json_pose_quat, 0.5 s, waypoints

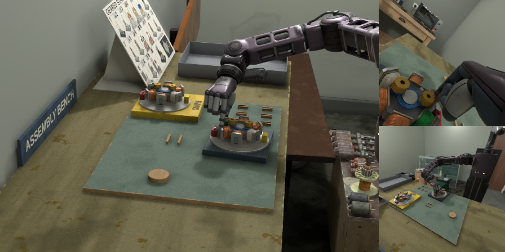R 464 -257 79, 1 39 -92, 19 90 38, 0, tips 18 37 68, 14 42 105, 5 36 63, -9 34 56, -19 32 50. Base. Camera 245 1136 734, 19 -88 -43, -97 -22 3
{"arm": {"position": [0.464, -0.257, 0.079], "rotation": [0.015, -0.093, -0.976, -0.198], "gripper": 0.000, "thumb": [0.018, 0.037, 0.068], "index": [0.014, 0.042, 0.105], "middle": [0.005, 0.036, 0.063], "ring": [-0.009, 0.034, 0.056], "little": [-0.019, 0.032, 0.050]}, "base": [0.000, 0.000, 0.000]}

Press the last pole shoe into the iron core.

{"arm": {"position": [0.464, -0.258, 0.086], "rotation": [0.018, -0.093, -0.977, -0.193], "index": [0.015, 0.037, 0.103]}}
